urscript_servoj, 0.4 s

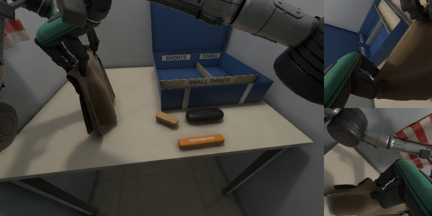R joints 127 4 -81 73 -70 57 152, 526 219 243, 25 17 -95, -10 98 15, 2, tips 15 32 124, 22 49 125, 6 49 127, -13 49 123, -28 49 110. L joints 97 25 -15 60 62 -102 -68, 707 262 242, 38 5 -93, -23 97 -4, 1, tips 20 -35 124, 21 -53 126, 8 -51 126, -12 -48 122, -28 -49 109. Torso joints 103. Base. Head 0 22. Camera 238 0 374, 75 0 -66, 0 -100 0
servoj([2.2082, 0.0618, -1.4185, 1.2766, -1.2185, 0.9878, 2.6447]) # right
rq_move(250) # right
set_thumb([0.015, 0.032, 0.124]) # right
set_index([0.022, 0.049, 0.125]) # right
set_middle([0.006, 0.049, 0.127]) # right
set_ring([-0.013, 0.049, 0.123]) # right
set_little([-0.028, 0.049, 0.110]) # right
servoj([1.6968, 0.4320, -0.2533, 1.0419, 1.0780, -1.7734, -1.1815]) # left
rq_move(252) # left
set_thumb([0.020, -0.035, 0.124]) # left
set_index([0.021, -0.053, 0.126]) # left
set_middle([0.008, -0.051, 0.126]) # left
set_ring([-0.012, -0.048, 0.122]) # left
set_little([-0.028, -0.049, 0.109]) # left
set_torso([0.103])
set_base([0.000, 0.000, 0.0000])
set_head([0.0014, 0.3865])

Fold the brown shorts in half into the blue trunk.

servoj([2.2193, 0.0953, -1.3519, 1.2183, -1.1717, 1.0353, 2.5432]) # right
rq_move(255) # right
set_thumb([0.020, 0.067, 0.107]) # right
set_index([0.018, 0.029, 0.114]) # right
set_middle([0.005, 0.038, 0.120]) # right
set_ring([-0.013, 0.047, 0.121]) # right
set_little([-0.028, 0.049, 0.109]) # right
servoj([1.8016, 0.3914, -0.2901, 0.9712, 1.0199, -1.7199, -1.1778]) # left
rq_move(255) # left
set_thumb([0.020, -0.069, 0.107]) # left
set_index([0.019, -0.033, 0.117]) # left
set_middle([0.005, -0.038, 0.119]) # left
set_ring([-0.013, -0.048, 0.122]) # left
set_base([0.000, 0.000, 0.0001])
